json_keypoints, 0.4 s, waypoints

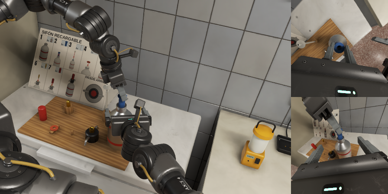R 504 -105 258, 56 78 -26, 81 -58 0, 110. L 563 -25 258, 28 -16 -95, -50 -87 0, 32. Base. Camera -7 -607 842, 62 52 -58, 69 -72 10
{"right": {"points": [436.4, -199.3, 288.7, 451.4, -67.2, 257.7, 556.9, -143.3, 257.3]}, "left": {"points": [529.4, -5.7, 371.1, 550.5, -47.8, 257.7, 576.4, -2.6, 257.7]}, "base": [0.0, 0.0, 0.000]}

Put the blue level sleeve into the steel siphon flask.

{"right": {"points": [436.5, -199.2, 288.7, 451.5, -67.1, 257.7, 556.9, -143.1, 257.4]}, "left": {"points": [528.6, -5.4, 341.2, 550.9, -45.5, 227.9, 574.4, -4.5, 227.8]}}
